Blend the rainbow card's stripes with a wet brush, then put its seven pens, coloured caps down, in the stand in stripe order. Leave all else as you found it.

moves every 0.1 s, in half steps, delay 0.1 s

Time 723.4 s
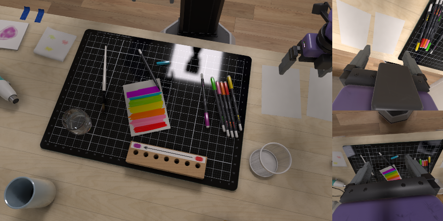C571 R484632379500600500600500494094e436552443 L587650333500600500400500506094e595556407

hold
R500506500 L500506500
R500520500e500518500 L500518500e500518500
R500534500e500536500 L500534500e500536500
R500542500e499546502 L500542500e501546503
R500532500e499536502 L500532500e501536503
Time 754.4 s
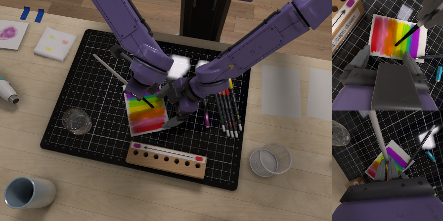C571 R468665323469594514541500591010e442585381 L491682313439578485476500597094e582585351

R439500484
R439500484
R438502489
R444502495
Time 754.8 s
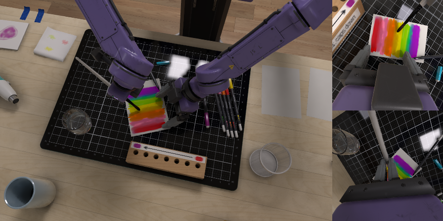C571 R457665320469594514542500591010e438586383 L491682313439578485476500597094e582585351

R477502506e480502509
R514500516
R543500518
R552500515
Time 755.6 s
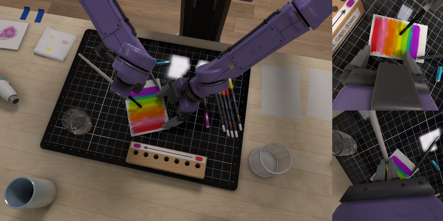C571 R464665324468594514541500591010e441584383 L491682313439578485476500597094e582585351

R551502514e520496494
R545502515e515498495
R514502511
R476502504
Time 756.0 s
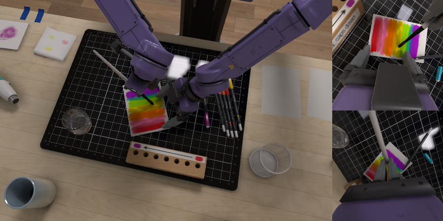C571 R473665327468594514541500591010e444583382 L491682313439578485476500597094e582585351

R451502495
R444502490
R447502487
R445502486
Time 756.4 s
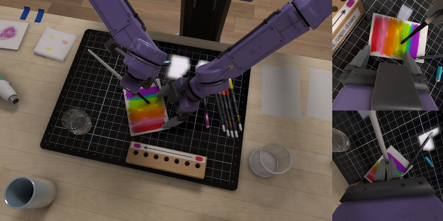C571 R465665326469594514541500591010e439583384 L491682313439578485476500597094e582585351

R447502487
R447502487e474512507
R447502490e473512509
R452500493e473510509
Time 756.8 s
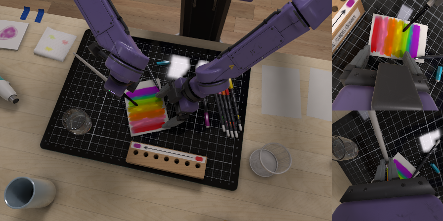C571 R456665324469594514541500591010e434585385 L491682313439578485476500597094e582585351

R482500502
R516500513
R542502515
R552502515
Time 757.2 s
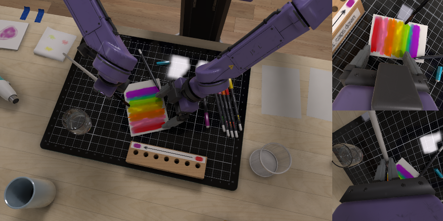C571 R453665325469594514541500591010e433584386 L491682313439578485476500597094e582585351

R553502510
R553502510
R553502510
R552502512
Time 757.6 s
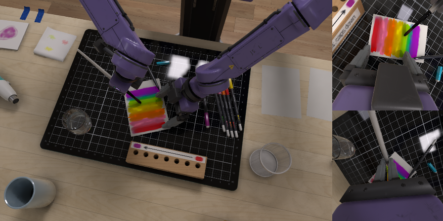C571 R463665327468594514541500591010e438582385 L491682313439578485476500597094e582585351

R551500516e520496494
R544500517
R514502511
R479502503
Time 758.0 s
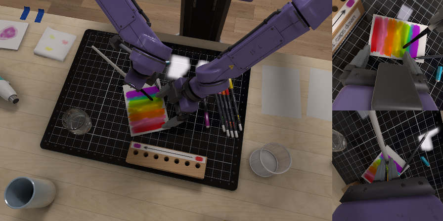C571 R471665330468594514541500591010e441581384 L491682313439578485476500597094e582585351

R454502497
R448502492
R448502488
R449502486
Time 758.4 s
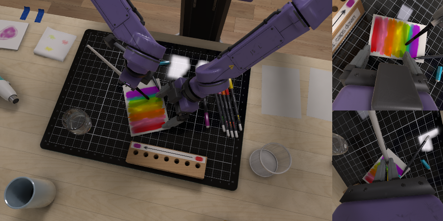C571 R464665330469594514541500591010e437582386 L491682313439578485476500597094e582585351

R449502486
R451502487e474512507
R451500487e474514507
R454500487
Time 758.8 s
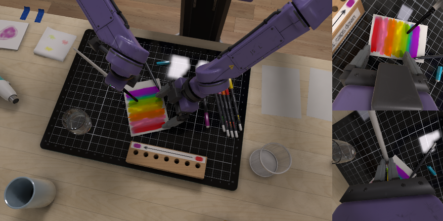C571 R456665328469594514541500591010e432584387 L491682313439578485476500597094e582585351

R466500490
hold
hold
hold
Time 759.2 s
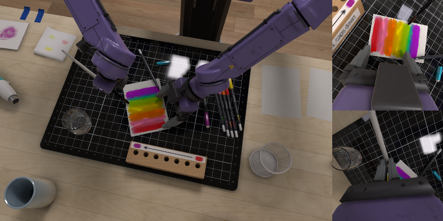C571 R450665326469594514541500591010e431585388 L491682313439578485476500597094e582585351

hold
hold
R501492503497504498500
R499484509492510495500 L502506501
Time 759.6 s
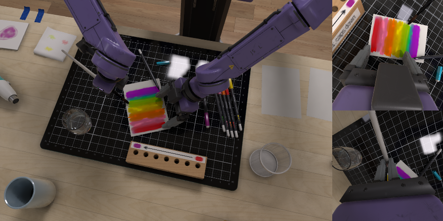C571 R450665326469594514541500591010e430584388 L491682313439578485476500597094e582585351

R495480516485520490500 L501488503
R493482522481526485500 L501464510500500496500
R492484523478532483500 L498440537501502491500
R491484525476534482500 L496434569503504485477
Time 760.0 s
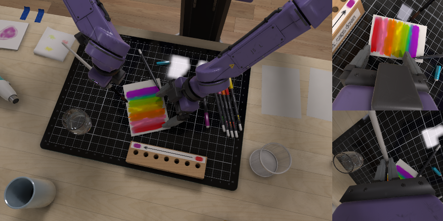C571 R449662329476597508553506585010e424581396 L491678314440579486477500597094e581580354

R488488523476534482500 L494448601503506481500
R485494519476534482500e448506559 L494466615504508476460
R486502515476534482500 L495482625506508473469
R484506514476534482500 L496490628506508473479
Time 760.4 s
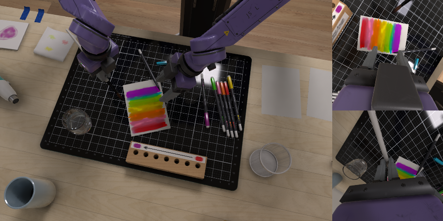C571 R447660333488599497570511570010e415581407 L490669331450586489480501598040e574566368

R485510509475534484500 L497500627506508473500
R486514507473534483500 L498508618506508476500
R487518506475534484500 L500524585505506482500
R490522505474534481500 L500536552
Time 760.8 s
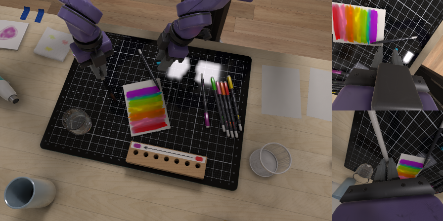C571 R445662335497598483585512552010e408584416 L489669353464593494485501599028e565560381

R492524502476534482500e466532545 L500532522
R493526500476534482500e466540542
R496528500475534484500e472536536
R496530500473534483500
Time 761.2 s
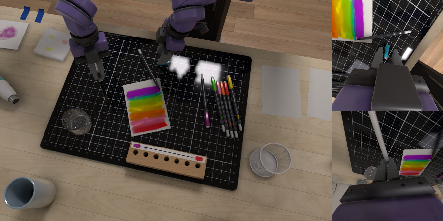C571 R443666335502595468595508531010e402591424 L489674357466594495485500599028e562561381

R498534499475532484500
R499538497476530485500
R499544497485520490500
R498544496492510495500 L500500500
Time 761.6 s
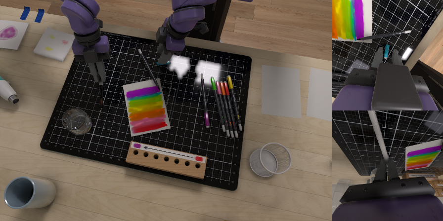C571 R442673335504588453599501510010e399596427 L489674357466594495486500599028e562561381

R497532498
hold
hold
hold
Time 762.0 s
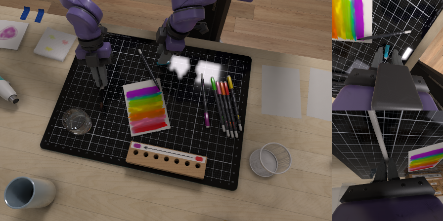C571 R442678334504587451600500508010e399597426 L489674357466594495486500599028e562561381

hold
hold
hold
hold
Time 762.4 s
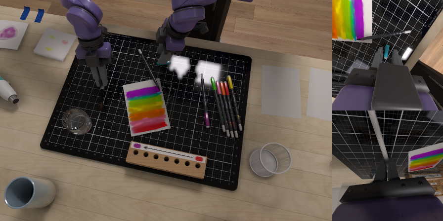C571 R442678334504587451600500508010e399597426 L489674357466594495486500599028e562561381

hold
R502506501 L500512500
R502514501 L500524500
R502520501 L500534500
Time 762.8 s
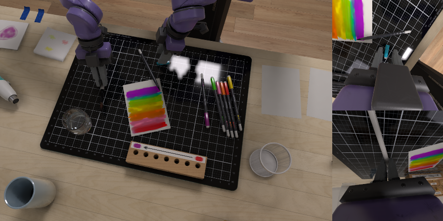C571 R442678334504587451600500508010e399597426 L489675357466594495486500599028e561562381

R500520500 L500536500
R500512500 L502532501
R499506502500502500514 L502528501
hold
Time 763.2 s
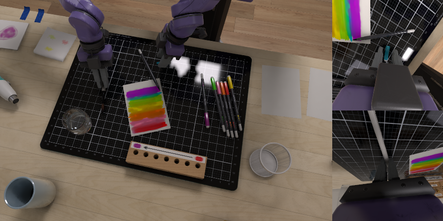C571 R442682334504587451600500508010e399597425 L489681357466594495486500599028e558564379

L500508500
hold
hold
hold
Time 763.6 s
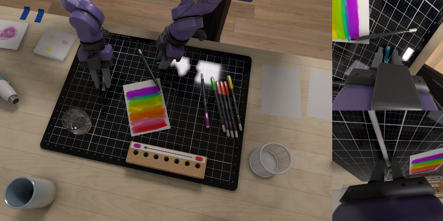C571 R442682335503587451600500507024e399597425 L489682357466594495486500599028e557565378

R503496499 L502500501501502498472
R502482501
R500466500 L500500500
R500454500
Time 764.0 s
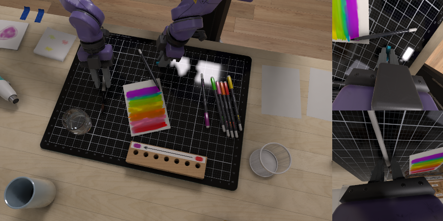C571 R442680335503587451600500507024e399597426 L489682357466594496486500599011e557565378

R500454500e498496518
R501470498
R500486500
hold
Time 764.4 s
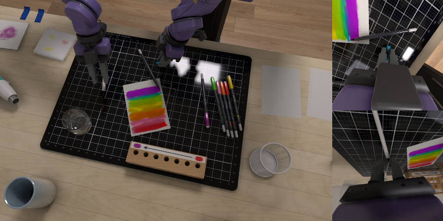C571 R442673334503587451600500507024e399596428 L489682357466594496486500599011e557565378

hold
hold
R521498511506492502500 L500478500
R544496521512486503500 L501458498
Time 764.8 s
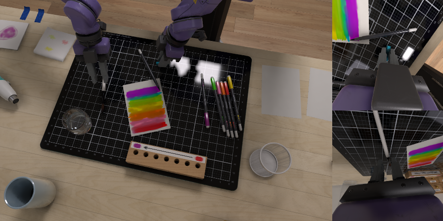C571 R442673335503587451600500507024e399596428 L489682357467594496486500599011e558565378

R574490536518476505500 L503438492499512502500
R592486545523472505500 L507436485500526500500
R604486553527468506500e538450453 L512440467500538500500
R607488555529466507500e545450446 L516450453500542500500
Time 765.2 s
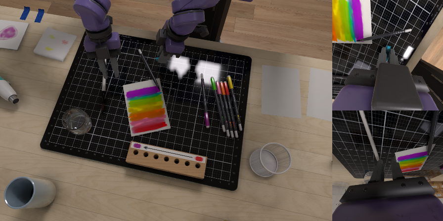C571 R455671341507592462598502522024e404587422 L490672356466594498496500600011e567562376

R607494555531466508500e550456437 L520462439500544500500
R599500552527468506500 L522472433500544500500
R578518541521476504500 L524478430500544500500
R549530527513484501500 L522484429500544500500
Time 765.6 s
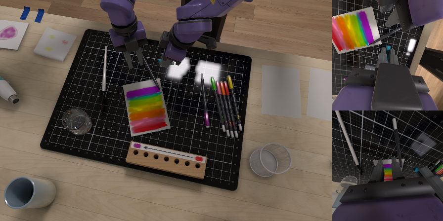C571 R473670351508598480591501541024e413580411 L493665345467594508523500597011e578568365

R523528512 L522486429500544500500
L522488429498544499500
R502502501 L524486430498542499500
L524486430498542499500
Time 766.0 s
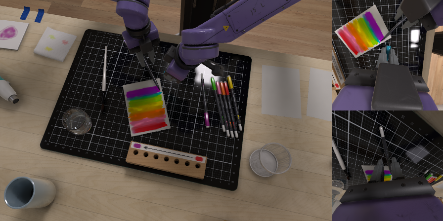C571 R478674353508599485589500545024e415580408 L498662332470594517549500587011e583577356

L524486430500542500500
L523486431500538500500
L521488438500526500500
L518490447
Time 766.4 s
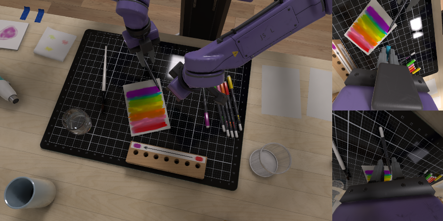C571 R478674353508599485589500545024e415580408 L502660320476594524569500572011e583585351

L512494467
L505496484
hold
hold
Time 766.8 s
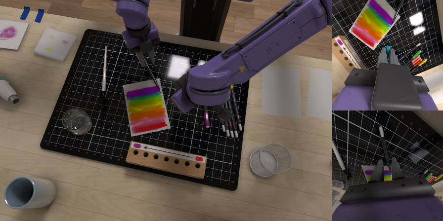C571 R478674353508599485589500545024e415580408 L504659314476594524572500570011e582586350

R500512500
R500522500 L500500500
R500534500
R498536499499500502500
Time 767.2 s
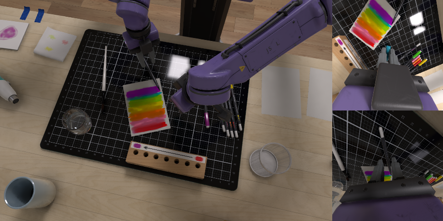C571 R478677353508598485589499545024e416581406 L504659314476594524571500570011e582586350

R500534500
R500526500e500512486
R502516501
R500508500
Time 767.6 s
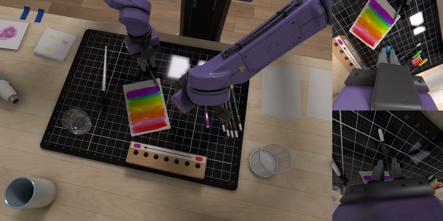C571 R478682353508599485589500545024e416583403 L504659314476594524571500570011e582586350

hold
hold
hold
R499498502500500500476
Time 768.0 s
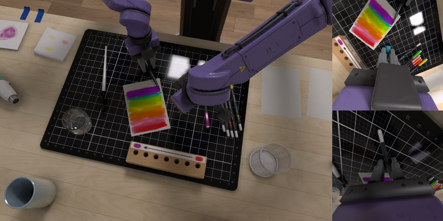C571 R478683353508598484589500545024e416583403 L504659314476594524571500570011e582586350

hold
hold
R500500500
hold
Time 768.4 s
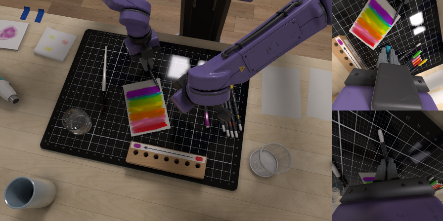C571 R478683354508598484589500545008e416583403 L504659314476594524571500570011e582586350

hold
R500482500
R498460499500498500500
R492434490500486500500
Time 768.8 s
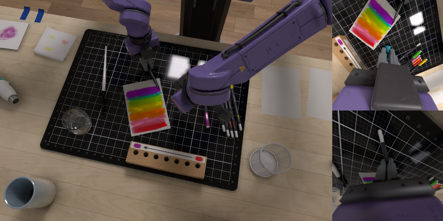C571 R478681353508598484589500545008e416582405 L504659314476594524571500570011e582586350

R486422481500474500500
R486414467502466501500e480504527
R492416454502462501500
R509430442502466501500
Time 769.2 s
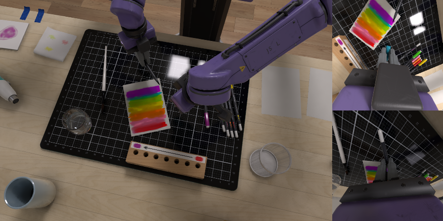C571 R475667350510598486581500558008e413582410 L504659314476594524571500570011e582586350

R524452437502474501500
R533476445502486501500
R533490457500494500500
R527498470
